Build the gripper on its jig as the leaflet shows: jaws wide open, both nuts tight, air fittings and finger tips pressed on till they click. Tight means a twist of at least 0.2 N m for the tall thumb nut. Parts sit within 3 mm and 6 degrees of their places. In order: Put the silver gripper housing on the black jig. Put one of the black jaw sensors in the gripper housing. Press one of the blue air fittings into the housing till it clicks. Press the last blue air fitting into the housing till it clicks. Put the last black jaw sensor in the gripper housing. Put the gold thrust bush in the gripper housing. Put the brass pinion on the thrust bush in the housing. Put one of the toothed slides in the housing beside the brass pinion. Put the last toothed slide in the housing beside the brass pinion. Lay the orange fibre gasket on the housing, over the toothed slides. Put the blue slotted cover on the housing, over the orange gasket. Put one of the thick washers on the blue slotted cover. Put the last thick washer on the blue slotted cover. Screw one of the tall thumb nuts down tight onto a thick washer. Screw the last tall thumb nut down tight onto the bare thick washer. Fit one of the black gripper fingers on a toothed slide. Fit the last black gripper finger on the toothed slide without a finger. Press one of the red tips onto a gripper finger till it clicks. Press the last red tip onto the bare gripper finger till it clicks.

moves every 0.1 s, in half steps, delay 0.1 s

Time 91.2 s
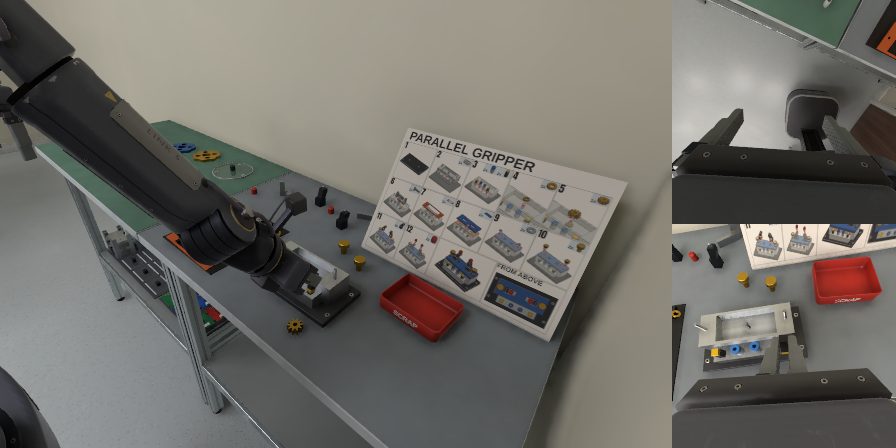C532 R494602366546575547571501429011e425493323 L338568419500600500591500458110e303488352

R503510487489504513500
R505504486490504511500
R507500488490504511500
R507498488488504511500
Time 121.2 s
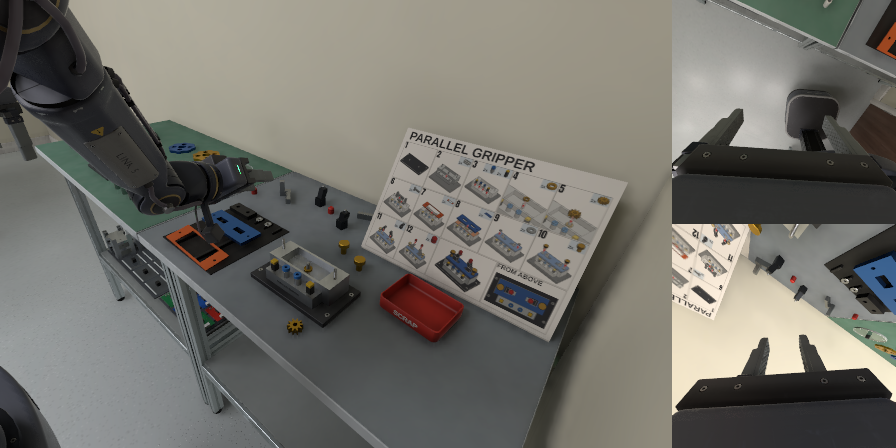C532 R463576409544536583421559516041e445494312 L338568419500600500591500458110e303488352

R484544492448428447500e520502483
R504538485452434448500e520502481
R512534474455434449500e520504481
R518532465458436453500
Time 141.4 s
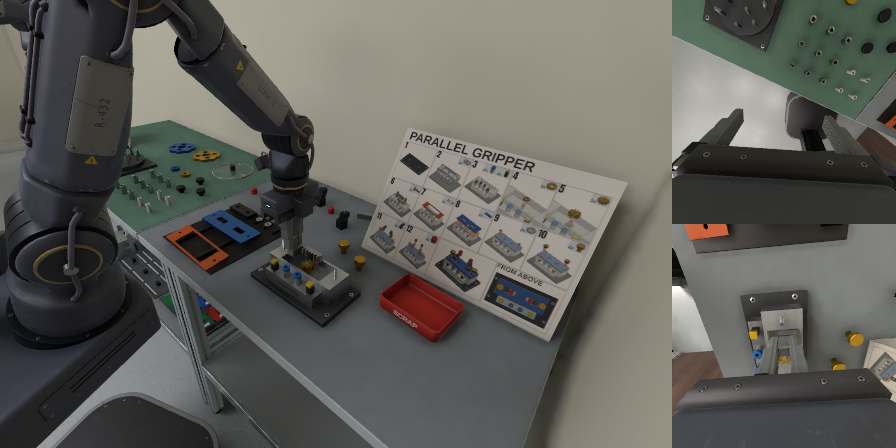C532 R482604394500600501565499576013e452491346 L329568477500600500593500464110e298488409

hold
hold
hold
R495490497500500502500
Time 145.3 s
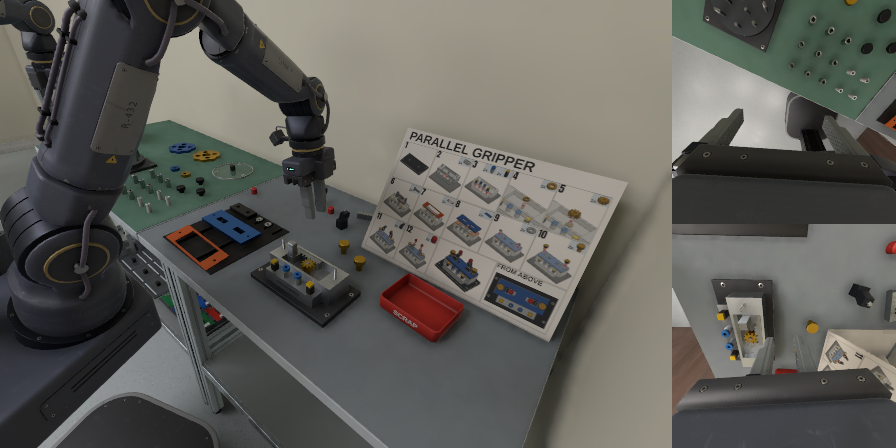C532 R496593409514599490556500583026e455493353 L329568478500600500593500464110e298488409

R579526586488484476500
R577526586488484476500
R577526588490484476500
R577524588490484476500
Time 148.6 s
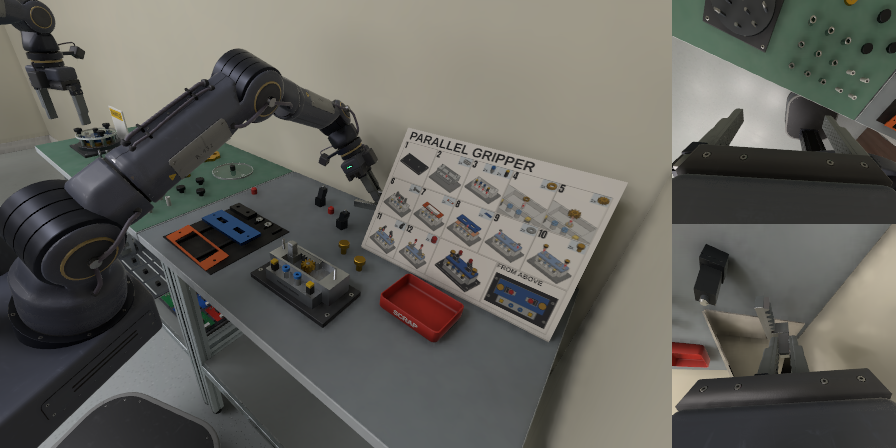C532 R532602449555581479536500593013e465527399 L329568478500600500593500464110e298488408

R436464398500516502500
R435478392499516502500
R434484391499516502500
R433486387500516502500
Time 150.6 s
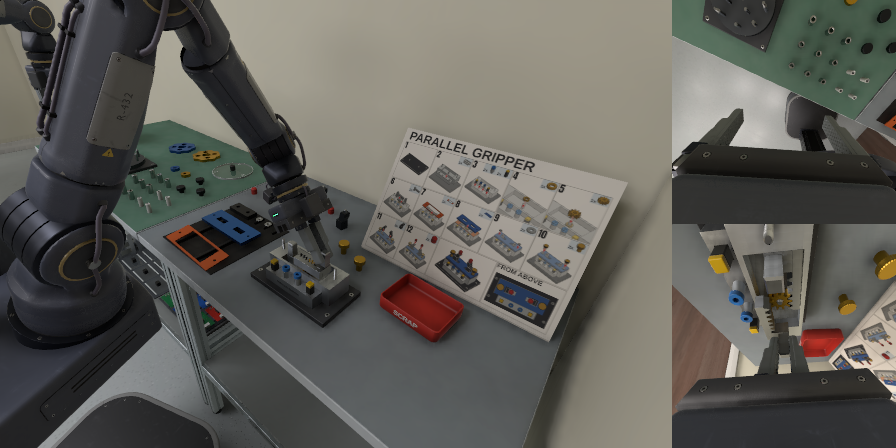C532 R499602380544582462565500576013e452492358 L329568477500600500593500464110e298488409

R498508499
R500508498
R500508498
R500508498
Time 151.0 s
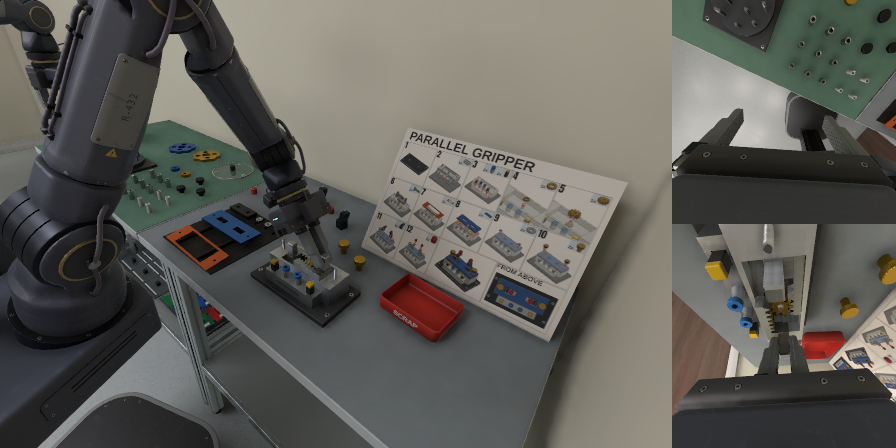C532 R499604380544581462565500576013e453493359 L329568477500600500593500464110e298488409

R498508499
R498508499
R498508499
R500508498
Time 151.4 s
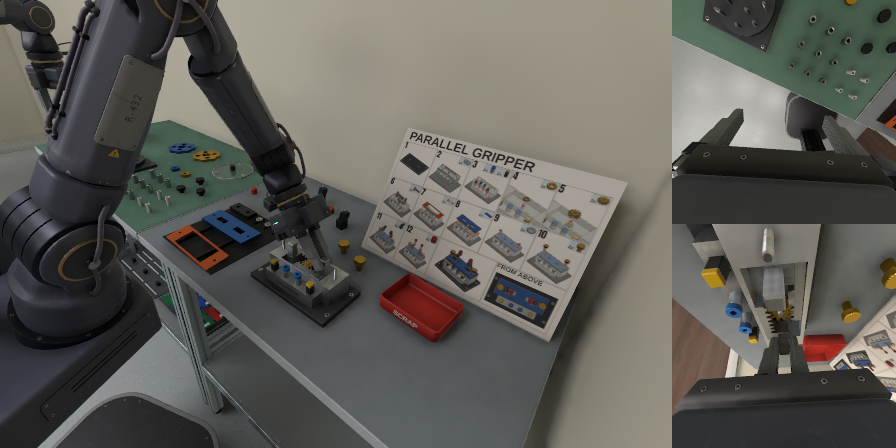C532 R499606380544581462565500576013e454494361 L329568477500600500593500464110e298488409

hold
R498500499
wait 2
R498502499500500502510
R500502498500500502507
hold
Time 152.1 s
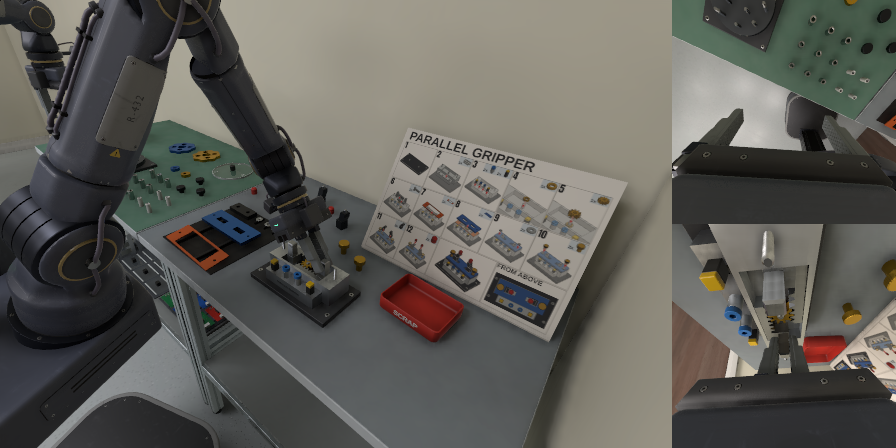C532 R499607380544581462565500576013e454494362 L329568477500600500593500464110e298488409

hold
R500500498500500500500
hold
R498474499
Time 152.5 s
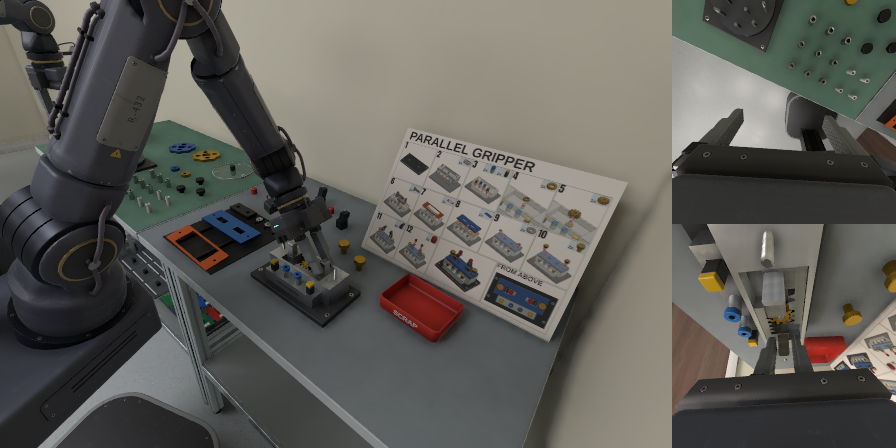C532 R499607380544581462565500576020e455495362 L329568477500600500593500464110e298488409

R496434501502500501500
R478414510508500506500
R443424526513498511500
R413456540516498515540
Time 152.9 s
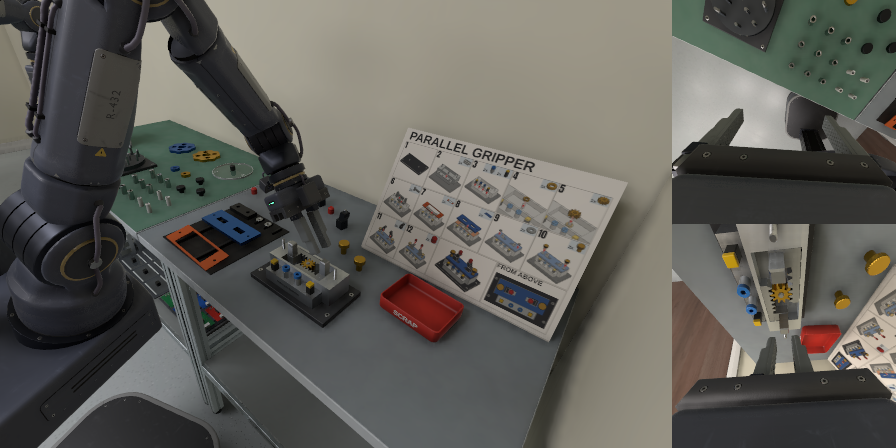C532 R496594381541584465565499576020e449490353 L329568477500600500593500464110e298488409

R395490550518500514540
R389516552518500516540
R387528552518498516540
R389530552518498516540
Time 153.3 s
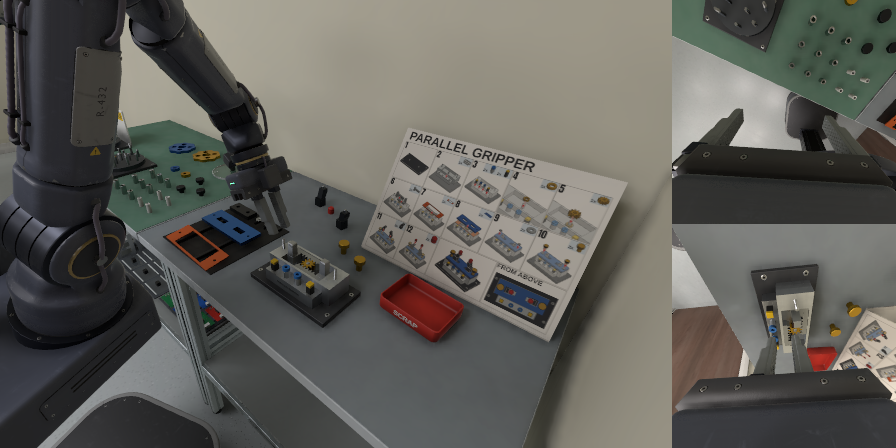C532 R474593392532592477565496576024e444488347 L329568478500600500593500464110e298488409

R387532552518500516536
R385534553519500518500
R385532553519500518500
R386532555519498518500
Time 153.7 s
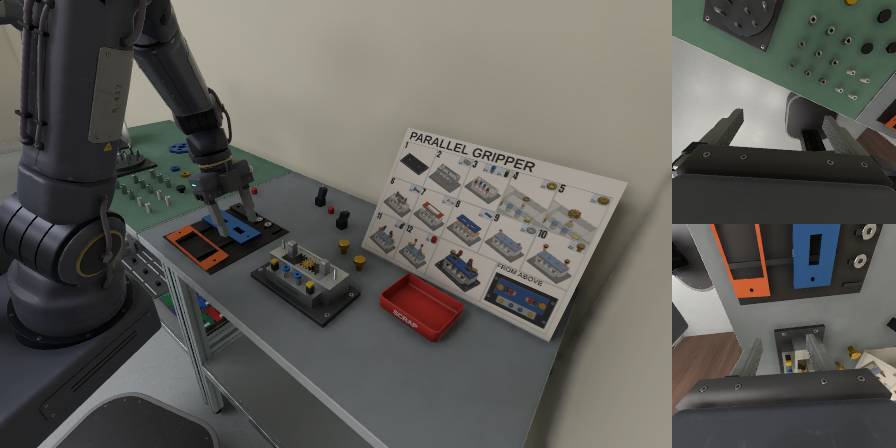C532 R451600403522597490565494576060e444488352 L329568477500600500593500464110e298488409

R386532555518498516500
R385532553521500518500
R383532553521500518500
R394528548518498516500
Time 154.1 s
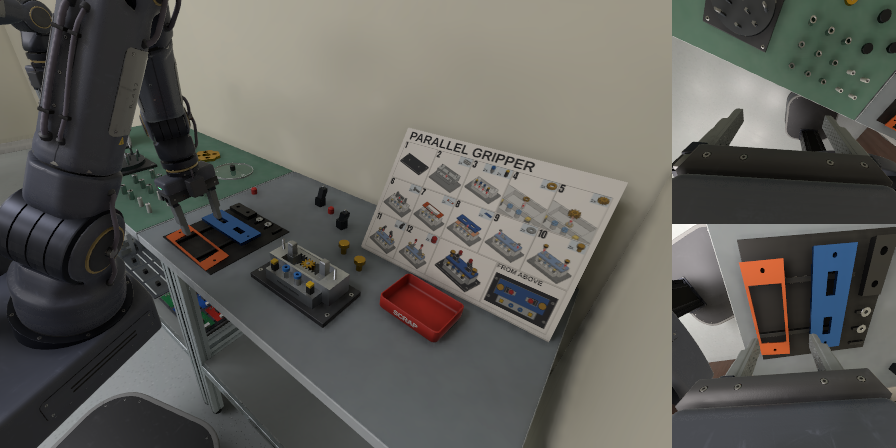C532 R427606415511599503565490575068e443489364 L329568478500600500593500464110e298488409

R408524543516498515500
R435516530511500510500
R468508514505500505500
R492502502
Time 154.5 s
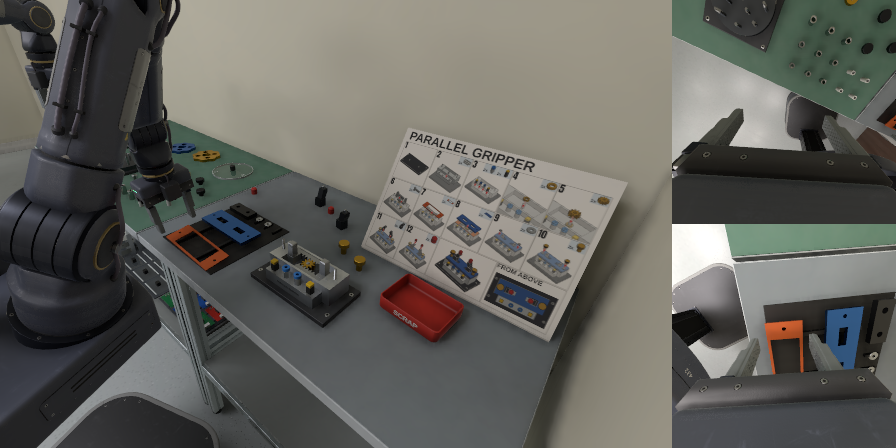C532 R410610423503599512565489575068e439491376 L329568478500600500593500464110e298488409

hold
hold
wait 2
R502500500
hold
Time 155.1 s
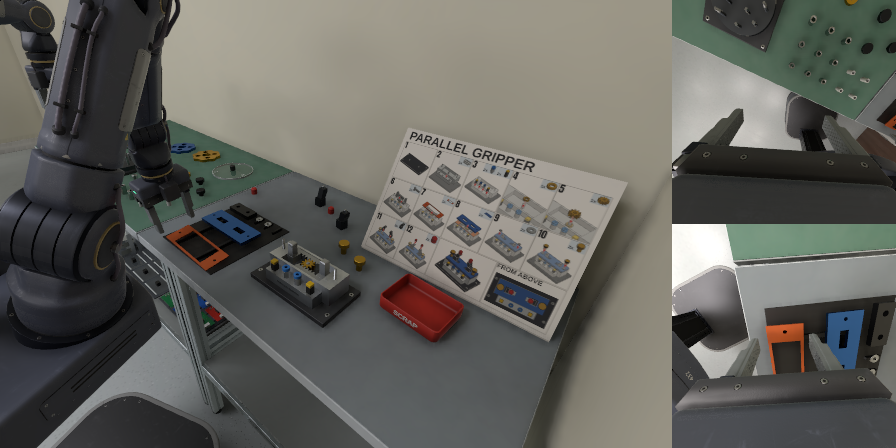C532 R410611423503599513565489575068e438491376 L329568478500600500593500464110e298488409

hold
hold
R500520500
R500540502
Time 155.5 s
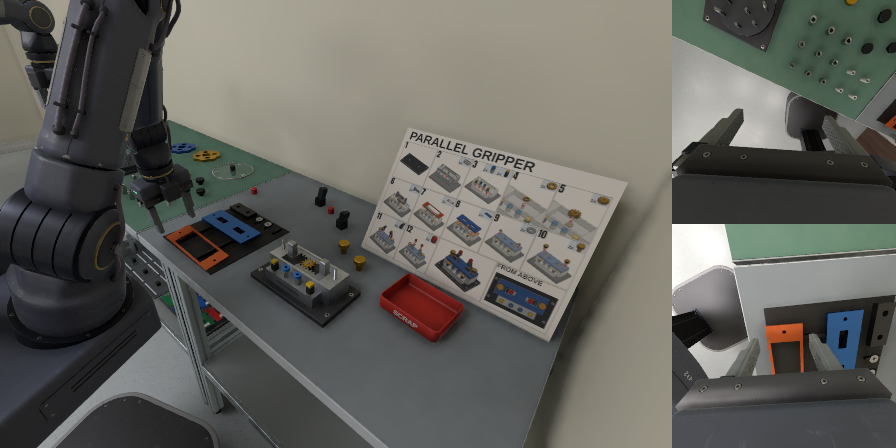C532 R410611423503599513565489575068e439492376 L329568477500600500593500464110e298488409

R503542503
R502526501
R502512500
R500504498500500502500
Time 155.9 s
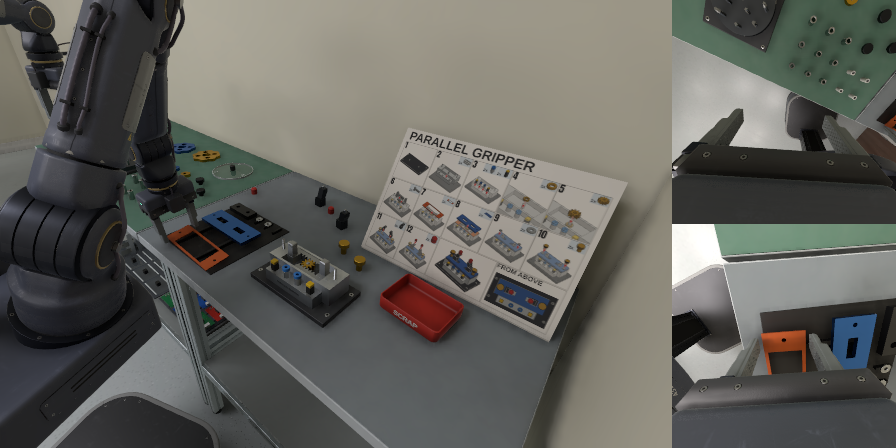C532 R411618424503599512565489575068e437494384 L329568478500600500593500464110e298488409

R500498498
R500498498500500500460
R501498498500500500460
R501500498500500500460
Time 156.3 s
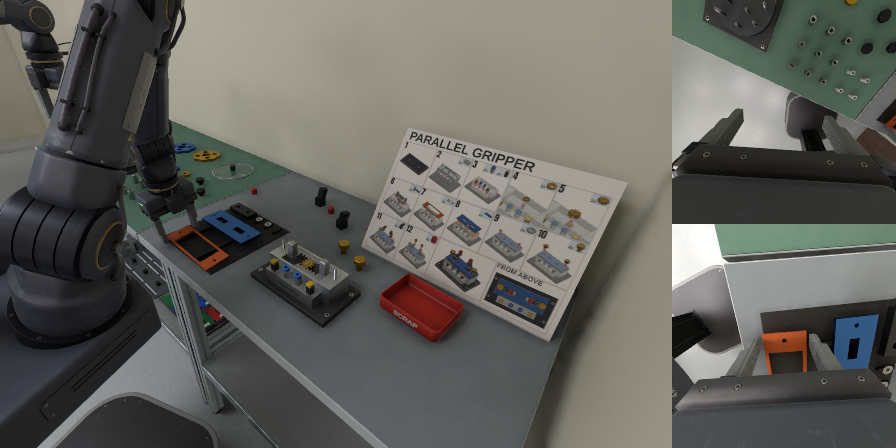C532 R411619424502599512565489575068e437495384 L329568477500600500593500464110e298488409

R500498498500500500460
R500500498500500500490
R500500498500500500490
R501500498500500500490
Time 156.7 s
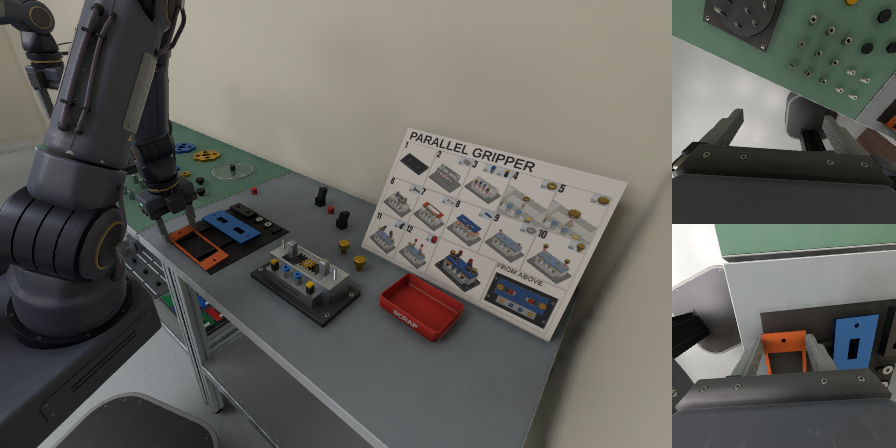C532 R411619424502599512565490575059e437495384 L329568478500600500593500464110e298488409

hold
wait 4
R517458492
R537420485498500500500
R567414471496500501500
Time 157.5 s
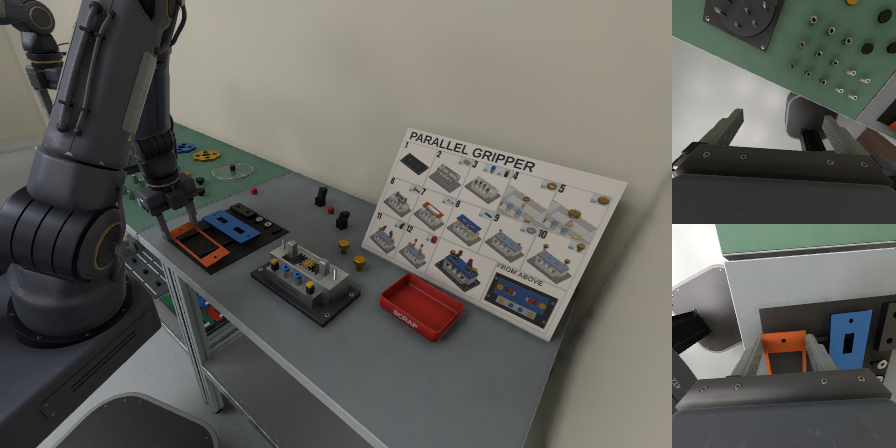C532 R413613423502599512565490575059e438494381 L329568478500600500593500464110e298488409

R589436462494500501500
R605452458494500501500
R611464456494500499500
R614470454494500499500
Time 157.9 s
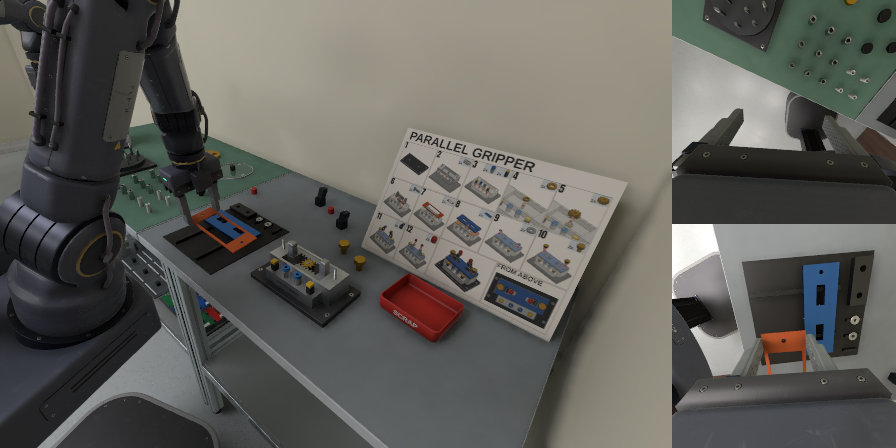C532 R432600416501600509565493575059e446489357 L329568477500600500593500464110e298488409

R616472453494500499500
R616472453494500501500
R614476454494500501500
R616486453494500499500
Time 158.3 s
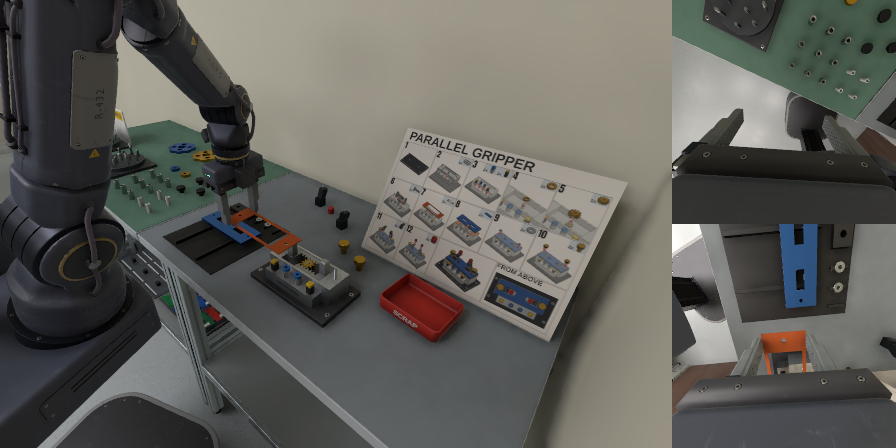C532 R457594406499600504566497575059e444488344 L329568477500600500593500464110e298488409

R607502457494500499500
R577530469494500499500
R543550481
R518538491
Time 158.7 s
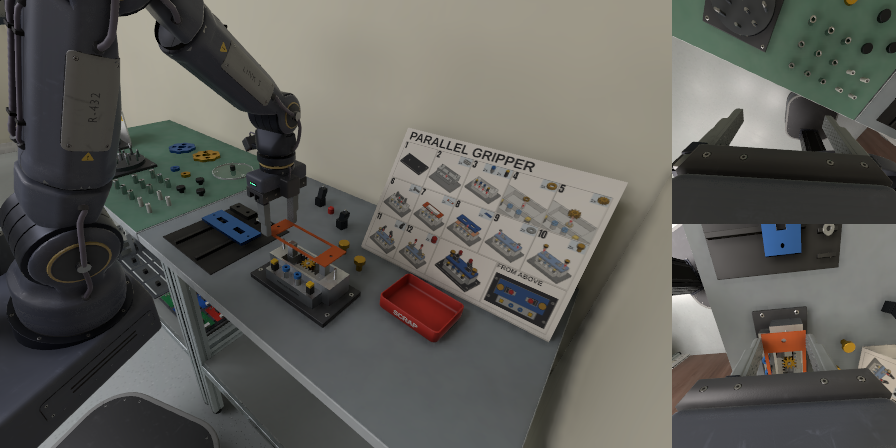C532 R476598399499600500566501575059e447489344 L329568477500600500593500464110e298488409

hold
hold
hold
hold
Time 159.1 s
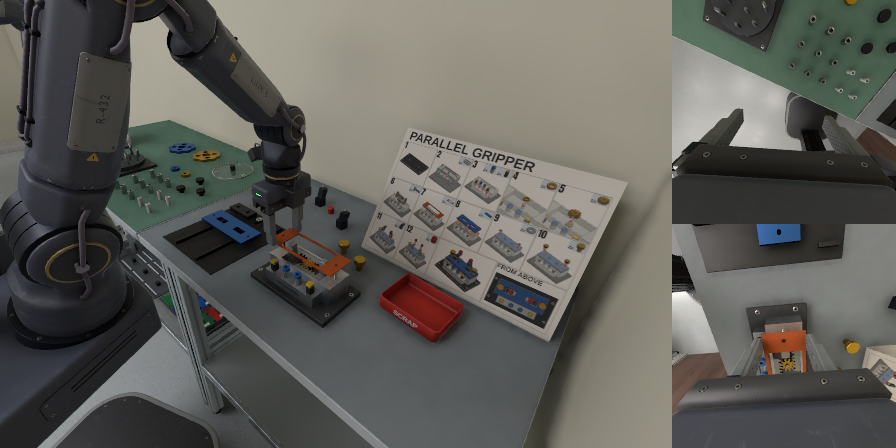C532 R478601398499600500566500575059e449490347 L329568477500600500593500464110e298488409

hold
hold
R498498499
hold
R498498500
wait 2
R500500498
R500504498
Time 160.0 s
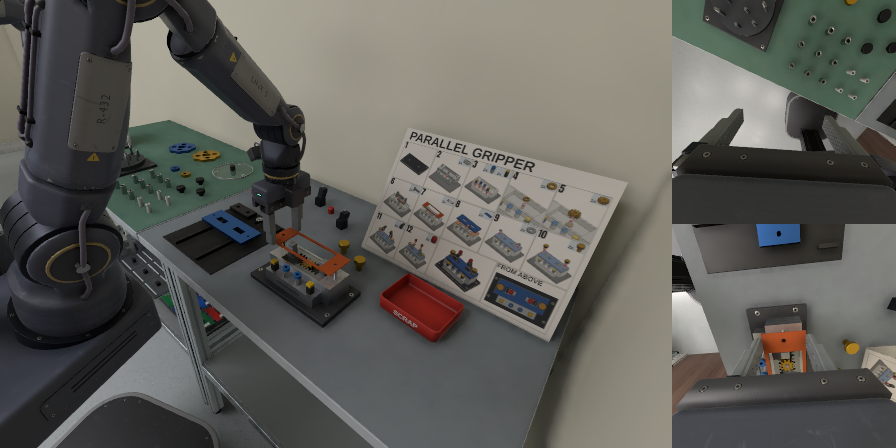C532 R477601398499600500566500575059e450490347 L329568477500600500593500464110e298488409

R500508498
R500510498
R498510499
R498510499
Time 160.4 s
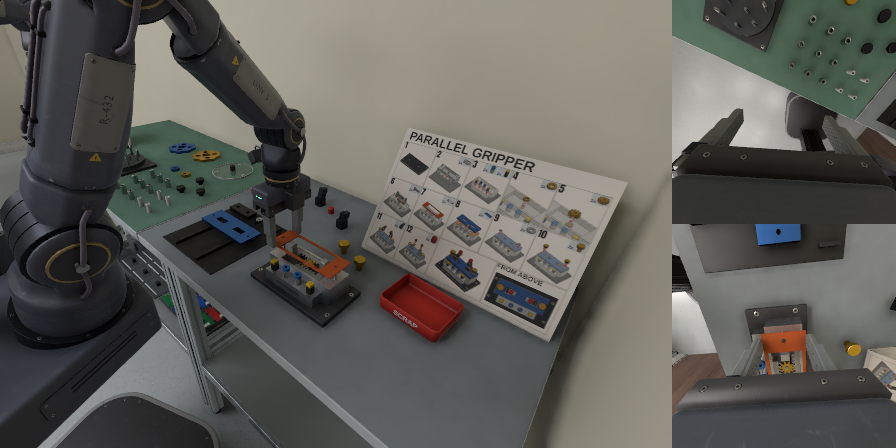C532 R478603398499600500566500575059e450490348 L329568477500600500593500464110e298488409

R500510498
R500510498
R500510498
R500510498
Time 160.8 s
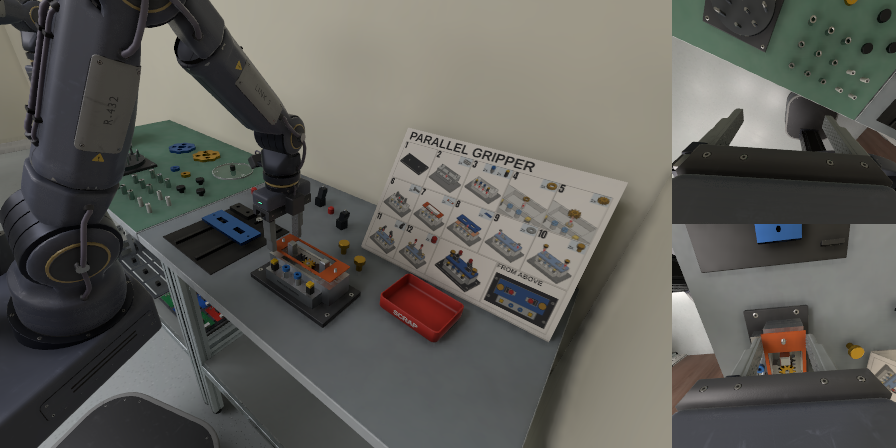C532 R477605398499600500566500575059e451491349 L329568477500600500593500464110e298488409

R498510499
R498510499
R500510500
R500510500
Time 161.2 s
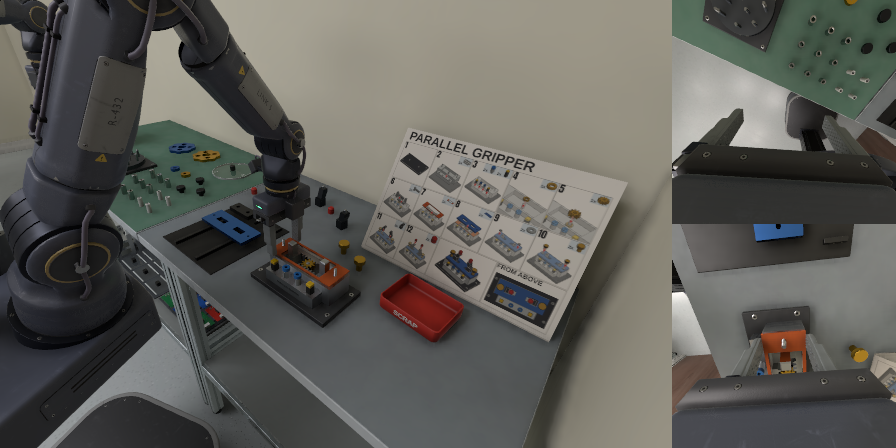C532 R477608398499600500566500575059e453492351 L329568477500600500593500464110e298488409

R500508498
hold
hold
R500500498500500500510
R500500498500500500507
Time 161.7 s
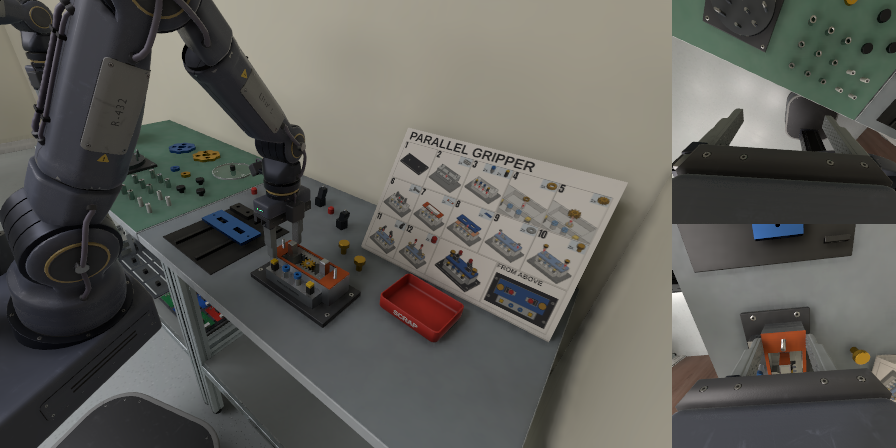C532 R477609398499600500566500575059e454492351 L329568477500600500593500464110e298488409

hold
hold
R498492499
R498454500
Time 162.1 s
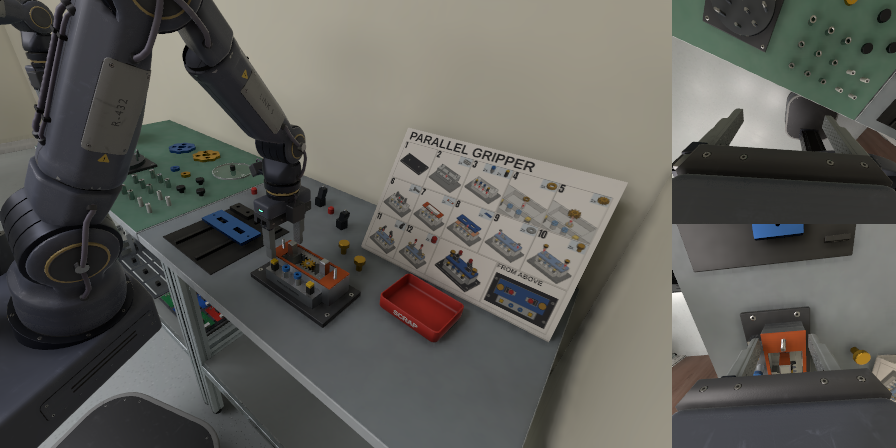C532 R478609398499600500566501575066e454492352 L329568477500600500593500464110e298488409

R489424507
R456452538
R420502569500500500503
R409540582
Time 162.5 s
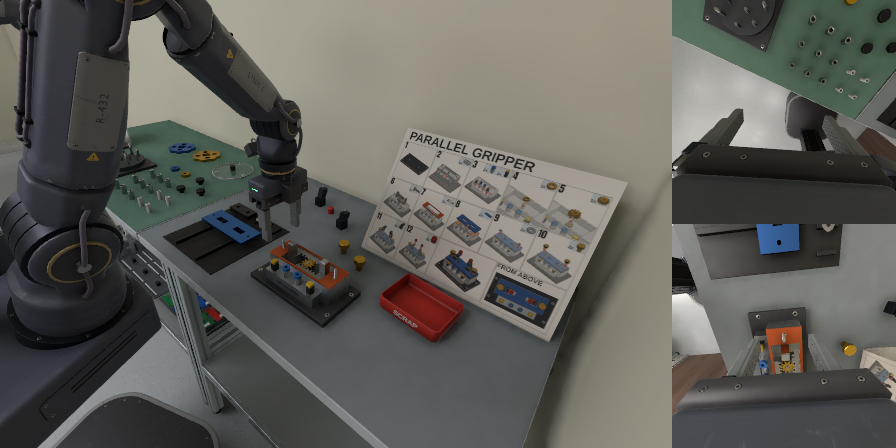C532 R474599402499600501566500575066e449490347 L329568477500600500593500464110e298488409

R412552579
R425550566
R437542553
R464522529
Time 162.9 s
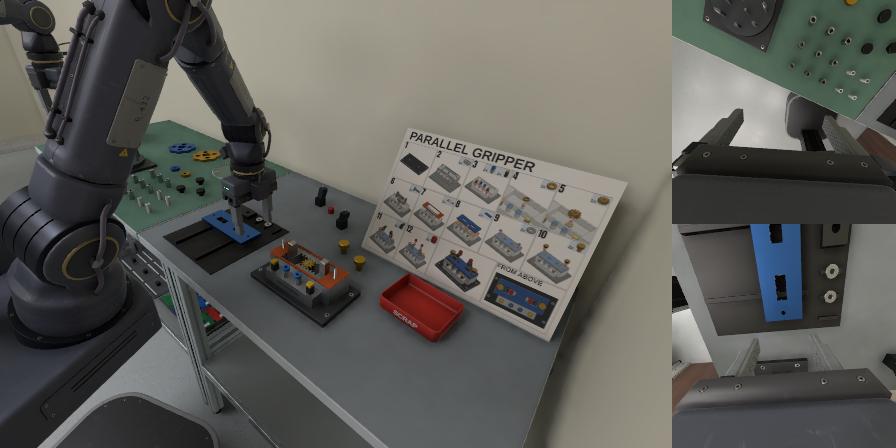C532 R456609418499600500566501575069e453494364 L329568478500600500593500464110e298488409

R488506509
hold
hold
hold
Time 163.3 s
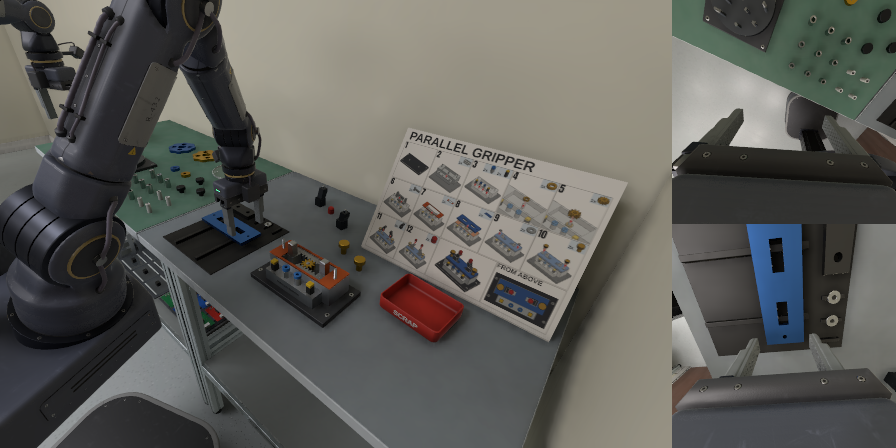C532 R451612422499600500566500575069e453495369 L329568477500600500593500464110e298488409

hold
R500520500500498498500
R498538500
R498538500
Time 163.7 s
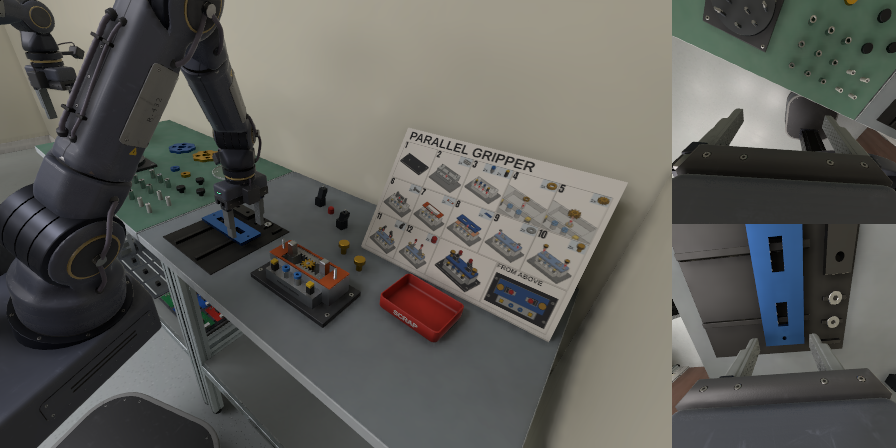C532 R451615422500600500565500576069e453496370 L329568477500600500593500464110e298488409

R500524500
R500512498
hold
hold
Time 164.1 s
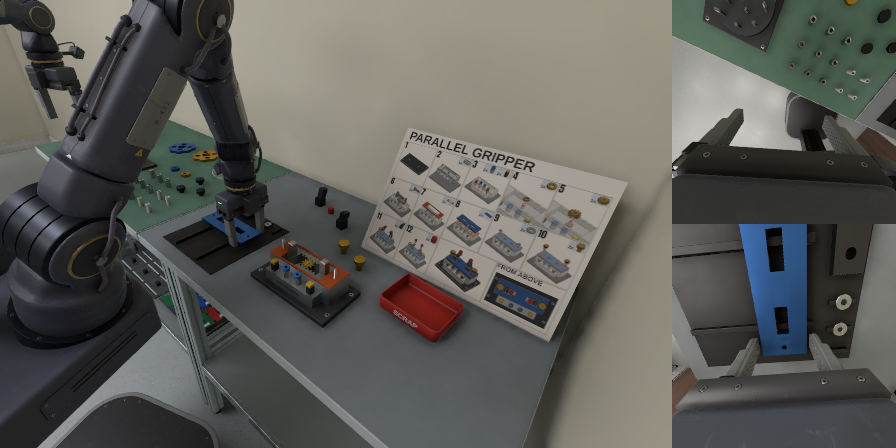C532 R451620423500600500565500576069e454499375 L329568477500600500593500464110e298488409

R500498498500500500460
R500498498500500500460
R500498498502500500460
hold
R500498498500500500460
R500498500500500500490
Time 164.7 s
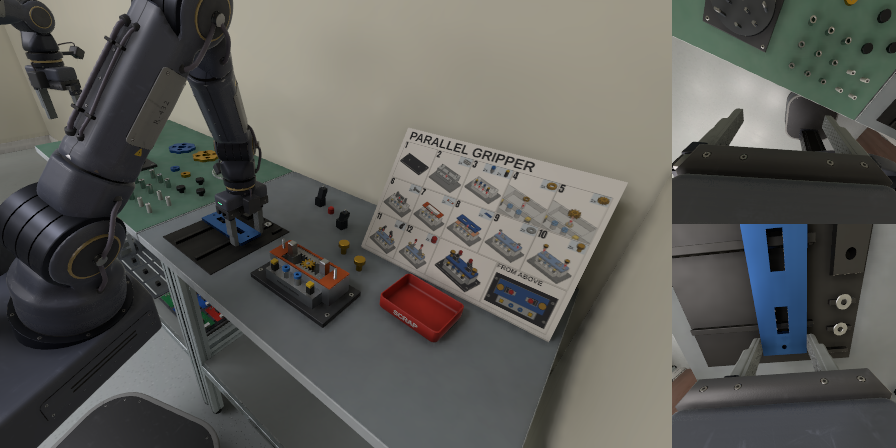C532 R451619422500600500565500576060e454498375 L329568477500600500593500464110e298488409

R500500500500500500490
R500500498500500500490
hold
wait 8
R501456496
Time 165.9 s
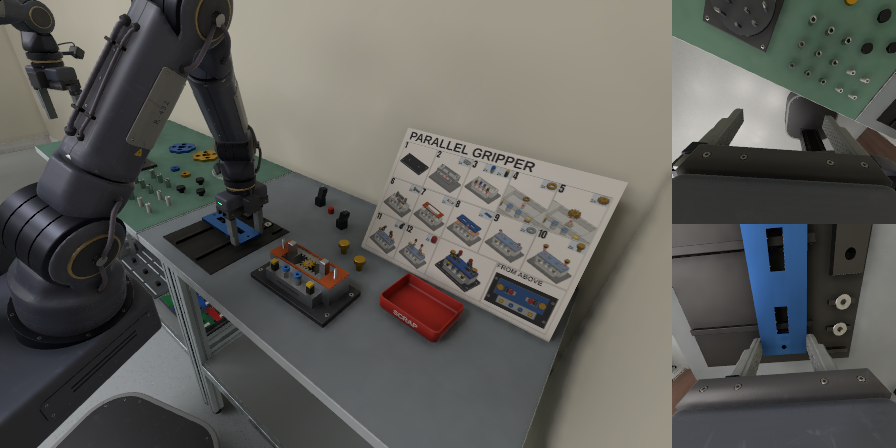C532 R451619423500600500565500576059e454498375 L329568477500600500593500464110e298488409

R508414492
R527398475
R548410453
R571434435
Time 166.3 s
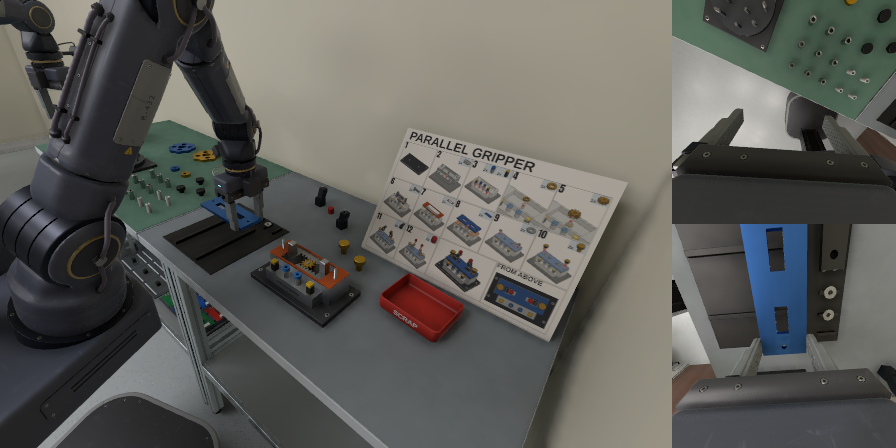C532 R454606420500600500565500576059e451493363 L329568477500600500593500464110e298488408

R584464424
R593484416
R595496415
R593504416500500500500
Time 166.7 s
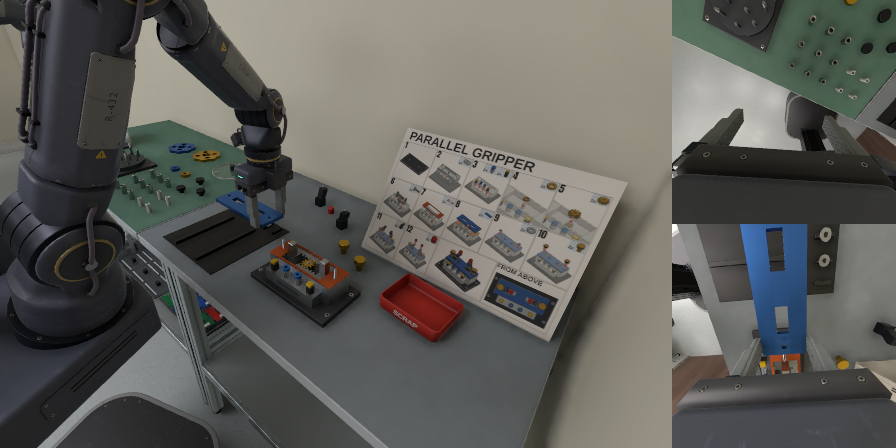C532 R470597405500600500565500576059e448489348 L329568477500600500593500464110e298488409

R591508416
R591508418
R591508418
R579508427
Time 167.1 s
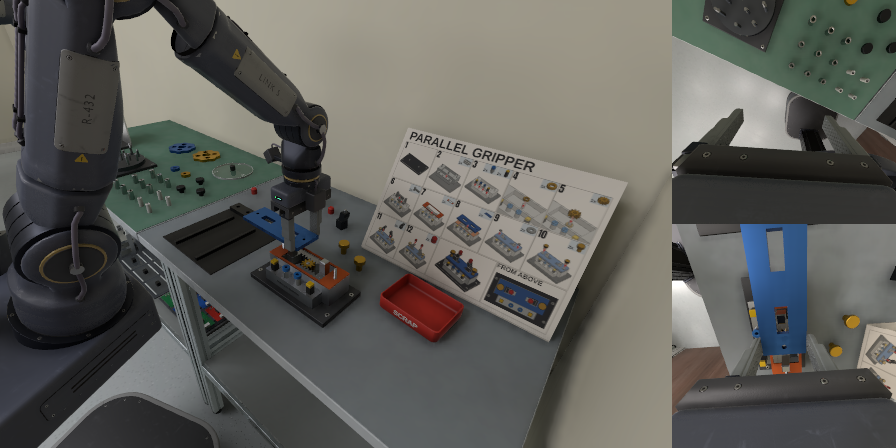C532 R490598388500600500565500576059e449490344 L329568477500600500593500464110e298488409

R562506442500498500500
R535504465
R511500487
hold
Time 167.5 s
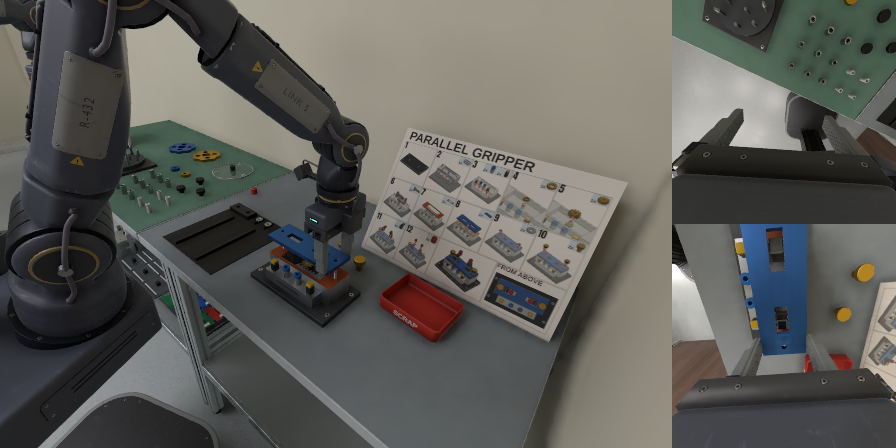C532 R504600376499600500564500577059e452491344 L329568477500600500593500464110e298488409

hold
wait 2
R496496501
hold
R496496501
